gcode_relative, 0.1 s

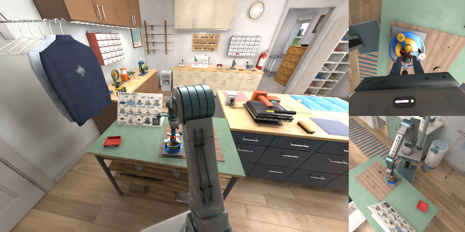R 571 -50 999, 0 0 -100, 99 -11 0, 30. Base. Camera 22 123 1539, 78 -26 -57, -31 -95 0

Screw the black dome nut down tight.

G91 G1 X0.2 Y-0.6 Z0.2 A0.0 B0.0 C11.3 S29.6
